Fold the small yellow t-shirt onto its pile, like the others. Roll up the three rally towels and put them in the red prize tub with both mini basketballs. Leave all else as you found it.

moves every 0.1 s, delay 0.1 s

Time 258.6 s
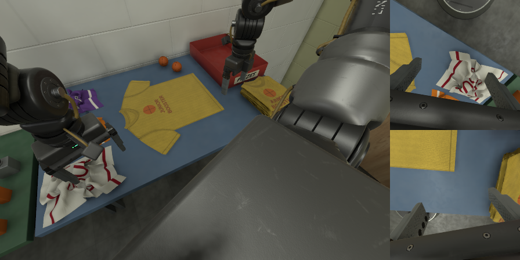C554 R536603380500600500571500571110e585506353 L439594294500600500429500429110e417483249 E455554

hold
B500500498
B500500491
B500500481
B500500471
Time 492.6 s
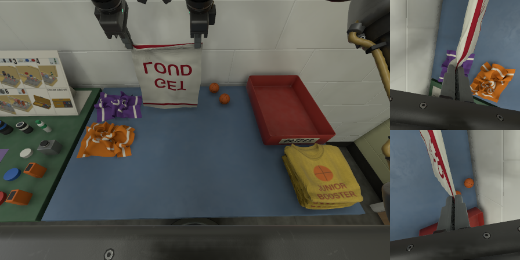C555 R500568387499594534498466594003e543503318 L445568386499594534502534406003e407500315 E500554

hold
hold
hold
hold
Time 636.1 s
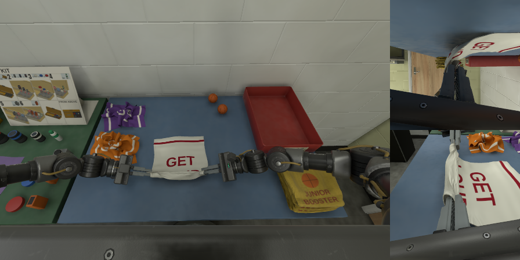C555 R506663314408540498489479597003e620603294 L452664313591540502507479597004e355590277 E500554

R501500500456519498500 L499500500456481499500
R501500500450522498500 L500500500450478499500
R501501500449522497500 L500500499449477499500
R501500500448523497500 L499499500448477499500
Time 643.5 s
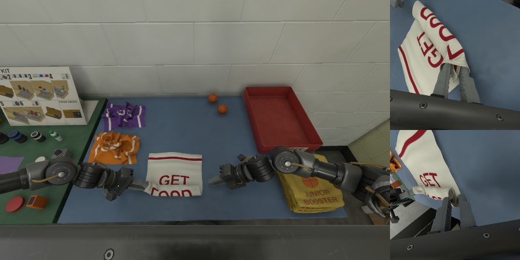C555 R514668304427568498568572485014e622611283 L445673302573568502437569464017e352590269 E500554

R499499500507493500500 L487490499515514501500
R499499500507494500500 L487490499515514501500
R499499500506494501503 L489491500514513500500e494487498
R499500499504496501500 L492494500508508500500
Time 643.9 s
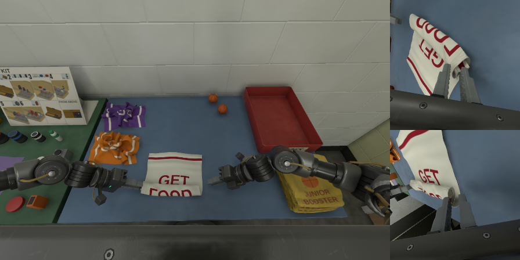C555 R514668304427568498568573498014e622611283 L440669302573568502432573491017e349585267 E500554

R500500500 L497498500503503500500
L500500500
hold
hold
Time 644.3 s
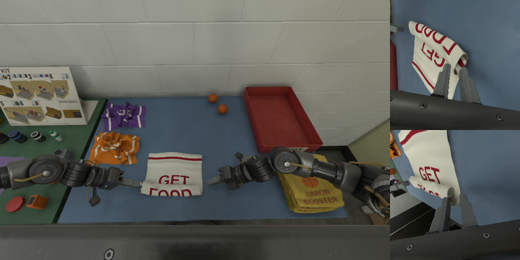C555 R514668304427568498568573502017e622611283 L439668302573568502432573498017e348584267 E500554

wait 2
R500499499518484501500 L500499500518516500500
R499499499535468502503 L499499499535533500503
R499498499545459503500e502494505 L498498499544541500500
R499499499546459503500 L498499499545541500504
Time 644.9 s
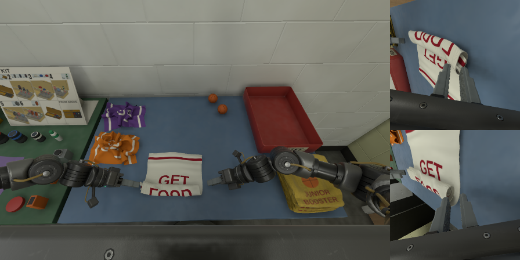C555 R513668303426567498561568542017e623610284 L439668302574568502437568539017e348584267 E500554

R499499498546459503500 L499499499546541499500
R499498498546459503500 L499498499547541500500
R499498498546460503500 L499498499547541500500
R499499498547460503503 L499498499547541500500e499495502
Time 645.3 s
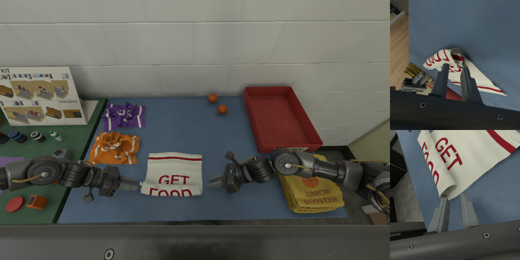C555 R513667303424565498517523596020e623608285 L438667301575566502478522595021e348583267 E500554

R499499498548460503500 L499499499547540500500
R500498499548460503500e503493505 L498498500547539499504
R500498499548460503500 L498499499548540499500
R499498499548461503500 L498498499548539500505
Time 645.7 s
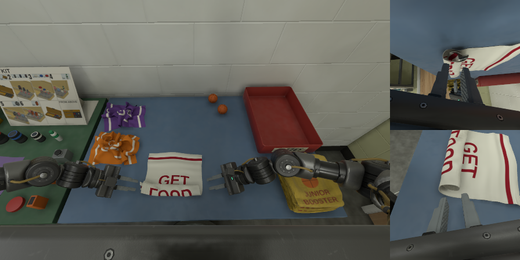C555 R513666302423564498464459584023e624606286 L438666301577563502531459586021e347581267 E500554

R498498498548461504500 L499498499549539500500
R498499498548462504511 L500498499549539500508
R497501498549462504500 L502501499549538500500e501498504
R495503499549462504520 L504503500549538499509
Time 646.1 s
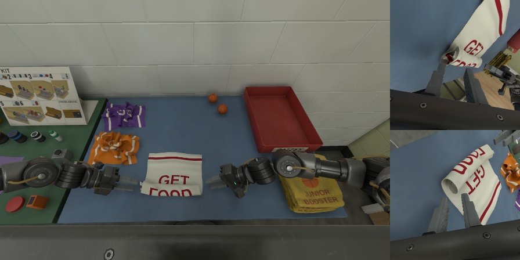C555 R512666302421561498439422515023e625605287 L437666301579562502561422517034e347580267 E500554

R493503499549463504500 L505504500549538499500
R492504500550463504509e495500507 L505504500550538499508
R492504500551464504500 L506503500550536499500
R493503499550464504508 L506503499550536499509
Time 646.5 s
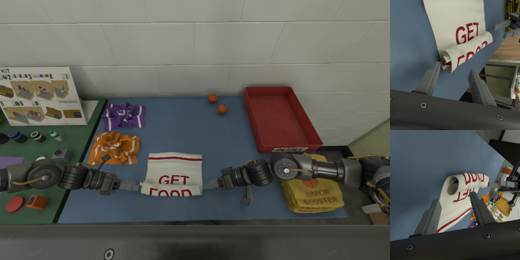C555 R509667301419559498457438435052e623605289 L439667300581559502547438437051e348582269 E500554

R493503498550465504500 L506504499550535499500
R493503499548467504500 L505504499548533499500
R495503500532479502500 L503502500532522499500
R498501500514491501500
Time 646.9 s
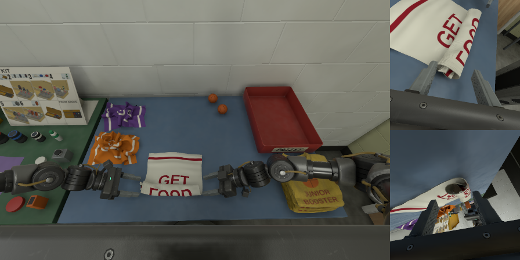C555 R506669301417556498499495400060e621606290 L441669300583556502506495400060e349583270 E500554

hold
hold
R501500500
hold
R499501499 L501501500
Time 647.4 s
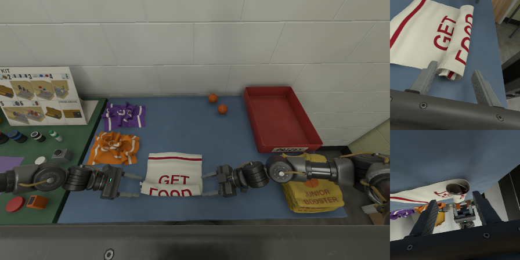C555 R506669301417556498502500400060e621606290 L442669300583556502503500400060e349583270 E500554

R494505497 L504505501
R488509495500500500497 L507510502
R484512494 L508512503e507508510
R483512494 L508513503
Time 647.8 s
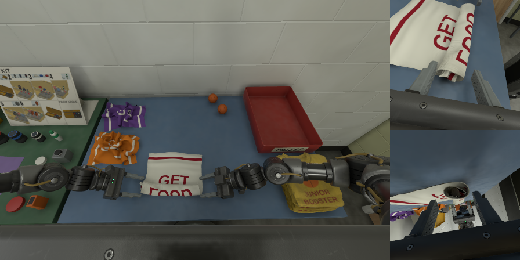C554 R502672299417556498502500400059e617609290 L444672301583556502503500400060e351586273 E500554

R488510496 L506510502
R494508499 L504508501
R499505499 L502505500
R500503499
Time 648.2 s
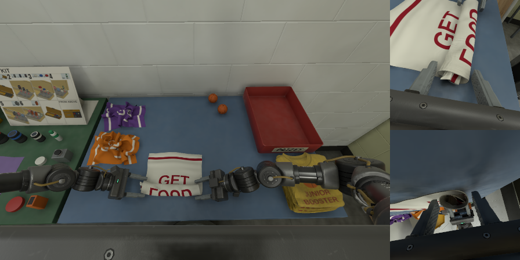C555 R499675298417556498502500400057e614612290 L446675302583556502503500400060e353588275 E500554

L500501499
hold
R500500501500500500486 L499500500500500500485
L500500500
hold
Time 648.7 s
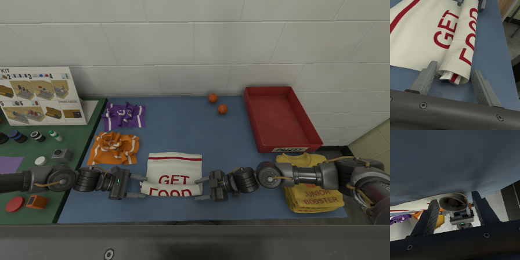C555 R499676299417556498502500400056e614612290 L446676301583556502503500400057e353589275 E500554

hold
hold
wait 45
R500500499500500500490 L500500500500500500490
R500500499500500500490 L500500500500500500490
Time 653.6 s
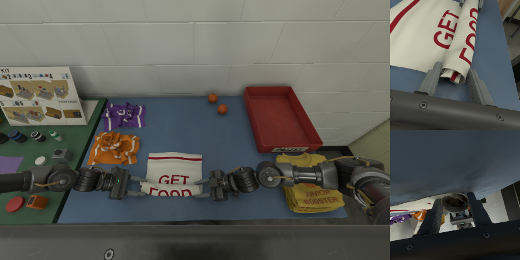C555 R499676299417556498502500400042e614612290 L446676301583556502503500400043e353589275 E500554

R500500500500500500490 L500500500500500500490
R500500500500500500496 L500500500500500500495
hold
R500500500
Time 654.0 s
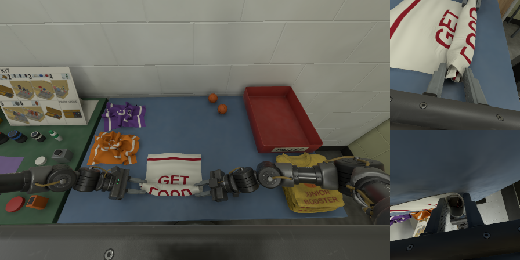C555 R499676298417556498502500400029e614612290 L446676301583556502503500400030e353589275 E500554

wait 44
R500500500500500500490 L500500500500500500490
R500500500500500500490 L500500500500500500490
R500500500500500500490 L500500500500500500490
R500500500500500500495 L500500500500500500494
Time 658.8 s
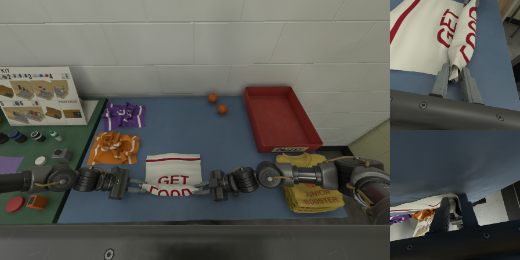C555 R499676299417556498502500400018e614612290 L446676302583556502503500400020e353589275 E500554

hold
hold
R500500500500500500493 L500500500500500501492
R500500500500500500493 L500500500500500501492
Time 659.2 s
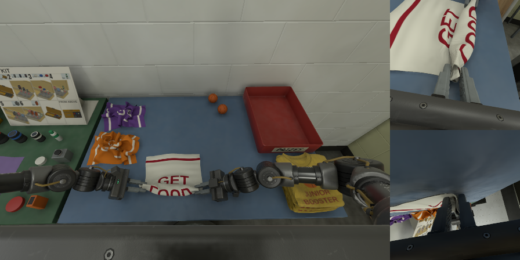C555 R499676299417556498502500400006e614612290 L446675302583556502503500400011e353589275 E500554

L500500500500500500494
L500500500500500500494
L500500500500500500495
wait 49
R502491506497501503500 L500491504498499497500
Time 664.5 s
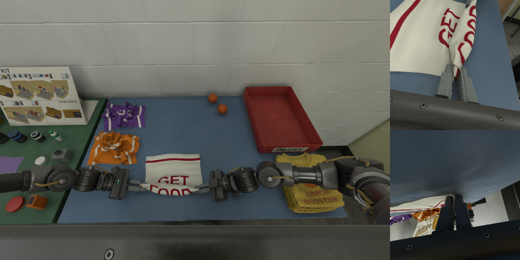C555 R499676299417556498502500400005e614612290 L446675302583556502503500400010e353588275 E500554

R503482513495503506500e507490504 L501482509495497493500
R503476518494504508500 L501477513494496491495
R502477517491505509500 L501478514492495491495
R503480517480510508500 L501481513481490491495
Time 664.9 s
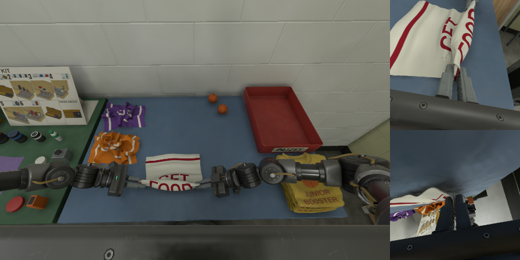C555 R500669303413549498499493400005e617609291 L446669305587549502506493400009e352587274 E500554

R503485516467516506500 L501484512467484491500
R502491513456521503500 L501491509456479494500
R501497508450523501500 L501497506450477497500
R500499506446524499500 L501499504446475498500
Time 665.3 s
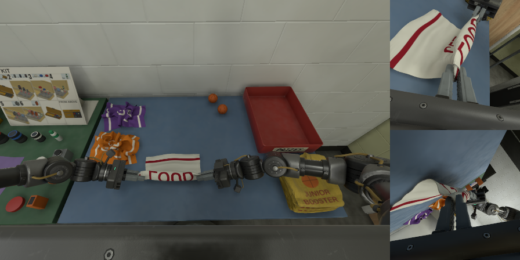C555 R501664309409541498479448417005e618610289 L446664309591541502525448418009e352588273 E500554

R500500505446524499500 L500499503446475498500
R500499506445525498500 L500500504446475499500
R501500505445525498500 L500500504445476499500e501503500
R501499506446524498500e498504497 L500500505445476499500e501502501
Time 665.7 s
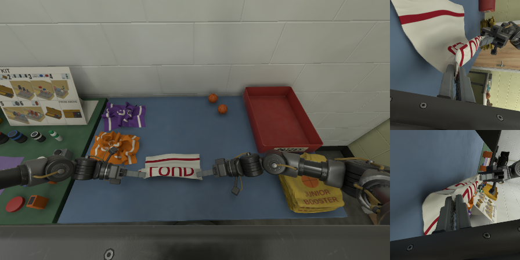C554 R501663312409540498460409485005e617613287 L447663311591541502541410487006e353590272 E500554

R501500506445524498500e498504497 L500500505445475498500e501503499
R501499506446524498495e497505497 L500500505446475499500
R501500505446524498500e497506495 L500500504446475499500
R501500505446525498500e497506495 L499499504446476499500
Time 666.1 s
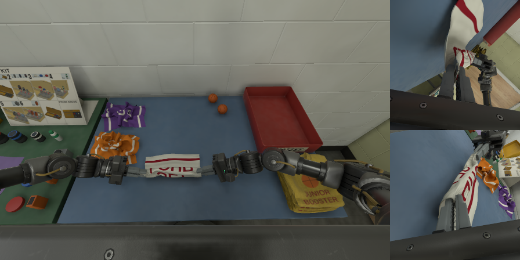C555 R501663314409541498467429562004e616615285 L447663313591541502530429564006e353591272 E500554

R501500505448523499500 L500499503448477498500
R501500503465515499500 L500500502465484499500
R501500502486506500500
hold
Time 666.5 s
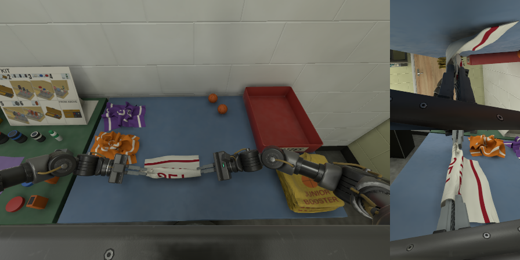C555 R501663315409540497487477597003e615617284 L447663314591540503507477597006e354593271 E500554

hold
hold
R501499500481509499500 L499500500481492500500
R501499500461517498500 L499500500461483499500
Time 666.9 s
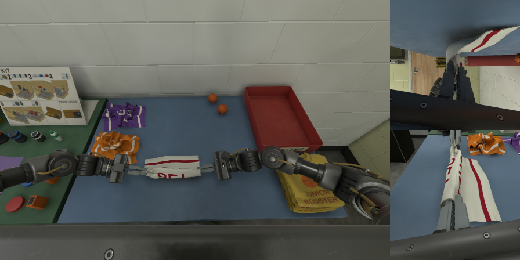C555 R501663316408540498488479597003e615617283 L447663314591540503507479598006e354593271 E500554

R500499499450522498500 L499499500450478499500
R501499500450522498500 L499499500449477499500
R501500500450522498500 L499499500449477499500
R501500501450522498500 L499500499450478499500
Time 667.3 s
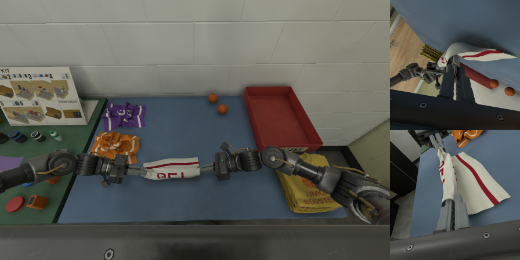C555 R501663316409541498517544588003e613620280 L447663314591541503478544587006e354595269 E500554

R500500500449523499500 L499500500450478499500
R500500500450522499500e497505494 L500500500451478498500e501503498
R500500499450522499500 L500500500450477498500
R500500500451522498500 L500500500450478498500
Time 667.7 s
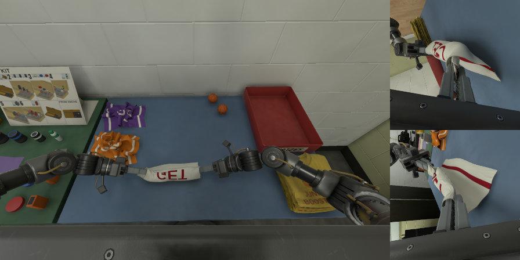C555 R501663316409540498538587531003e611623278 L447663314591541502461587530006e355597268 E500554

R500500500451522498500 L500501500450478499500
R500500500451522499500 L500500500451478499500
R500500500450522499500 L500500499451478499500
R500500499453521499500 L500500500453479498500
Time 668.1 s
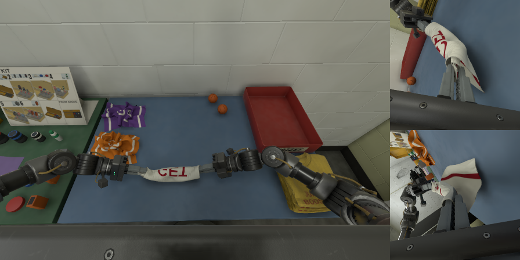C555 R501663315409541498538583458003e609626274 L447663314591541502464582456006e355599266 E500554

R500499500470514499500 L500500500469486499500
R500500500486506499500
R500500500497501500500
hold
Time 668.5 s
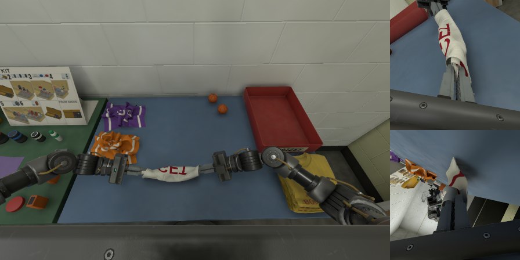C555 R501663316409541498529561426003e608627274 L447663314591541502474561425006e356600265 E500554

R501500500
hold
R501503497502499497500 L500503497501501502500
R500508492504498493500 L501508492503502507500
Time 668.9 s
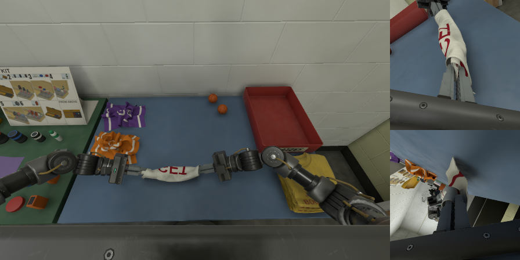C555 R501663315409541498529561426003e608627273 L447663314591541502474561425006e356600265 E500554

R500513488506497489500 L501512487505503511500
R500514486507497487500 L500514485506503513500e496494499
R500514486506496487500 L500514486506503513500
R501513489505497488500 L500513489505503512500
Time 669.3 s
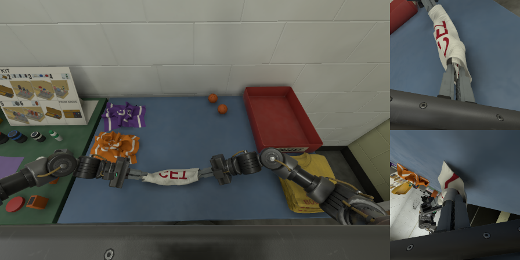C555 R501668311416554498541562433003e607627274 L447668309584554502463562431006e355599264 E500554

R501512491504497489500 L500512490503504512500
R501511491504497489500 L500512491503504512500
R501509493504497491510 L500509494503503509510
R501505496502498495506 L499505496502501505504
